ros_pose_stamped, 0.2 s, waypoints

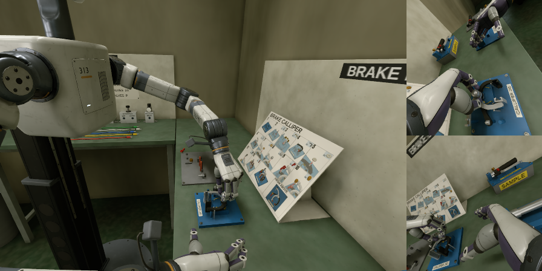R 538 -264 84, 18 91 -36, 98 -20 0, 96, tips 15 -12 123, 21 106 124, 4 106 125, -13 107 122, -28 104 102. L 561 -80 65, 0 0 -100, -51 86 0, 21, tips 17 -29 124, 24 -65 125, 6 -65 125, -10 -41 61, -22 -40 55. Base. Camera 520 -575 474, -6 93 -37, 100 8 2
right_pose: {position: {x: 0.5377, y: -0.2642, z: 0.0839}, orientation: {x: -0.638, y: -0.524, z: -0.437, w: 0.357}}
right_gripper: {position: 0.0960}
right_thumb: {thumb_x: 0.0150, thumb_y: -0.0120, thumb_z: 0.1231}
right_index: {index_x: 0.0211, index_y: 0.1057, index_z: 0.1242}
right_middle: {middle_x: 0.0040, middle_y: 0.1063, middle_z: 0.1253}
right_ring: {ring_x: -0.0125, ring_y: 0.1067, ring_z: 0.1216}
right_little: {little_x: -0.0281, little_y: 0.1044, little_z: 0.1022}
left_pose: {position: {x: 0.5611, y: -0.0798, z: 0.0654}, orientation: {x: 0.263, y: -0.965, z: 0.000, w: 0.001}}
left_gripper: {position: 0.0206}
left_thumb: {thumb_x: 0.0165, thumb_y: -0.0294, thumb_z: 0.1238}
left_index: {index_x: 0.0243, index_y: -0.0650, index_z: 0.1251}
left_middle: {middle_x: 0.0056, middle_y: -0.0650, middle_z: 0.1248}
left_ring: {ring_x: -0.0100, ring_y: -0.0411, ring_z: 0.0607}
left_little: {little_x: -0.0218, little_y: -0.0400, little_z: 0.0548}
base: {forward: 0.0000, left: 0.0000, turn_left: 0.000}

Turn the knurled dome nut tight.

right_pose: {position: {x: 0.5378, y: -0.2642, z: 0.0840}, orientation: {x: -0.638, y: -0.524, z: -0.436, w: 0.357}}
right_index: {index_x: 0.0211, index_y: 0.1056, index_z: 0.1243}
right_ring: {ring_x: -0.0126, ring_y: 0.1067, ring_z: 0.1216}
left_pose: {position: {x: 0.5624, y: -0.0799, z: 0.0656}, orientation: {x: 0.275, y: -0.961, z: 0.000, w: 0.001}}
left_gripper: {position: 0.0212}
left_thumb: {thumb_x: 0.0163, thumb_y: -0.0291, thumb_z: 0.1238}
left_index: {index_x: 0.0242, index_y: -0.0647, index_z: 0.1250}
left_middle: {middle_x: 0.0066, middle_y: -0.0650, middle_z: 0.1248}
left_ring: {ring_x: -0.0100, ring_y: -0.0411, ring_z: 0.0618}
left_little: {little_x: -0.0213, little_y: -0.0394, little_z: 0.0568}
